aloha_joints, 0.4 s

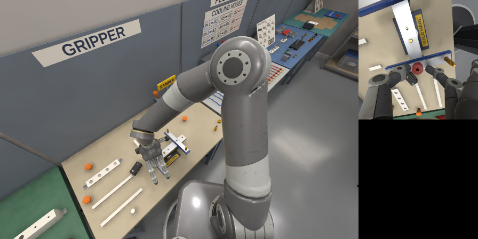R joints -14 35 50 128 -57 44 -128, 278 353 983, 0 0 -100, -83 -56 0, 37, tips 0 -31 176, 30 125 156, 0 29 178, -30 125 157. Torso joints 865. Base. Camera 13 169 1725, 59 10 -80, 17 -99 0
[-0.249, 0.609, 0.879, 2.227, -0.999, 0.771, -2.230, 0.24, 0.000, -0.031, 0.176, 0.030, 0.125, 0.156, 0.000, 0.029, 0.178, -0.030, 0.125, 0.157, 0.865, 0.000, 0.000, 0.000]

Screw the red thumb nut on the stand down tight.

[-0.249, 0.613, 0.882, 2.225, -1.005, 0.775, -2.258, 0.23, 0.000, -0.029, 0.176, 0.030, 0.126, 0.156, 0.000, 0.026, 0.178, -0.030, 0.125, 0.157, 0.865, 0.000, 0.000, 0.000]
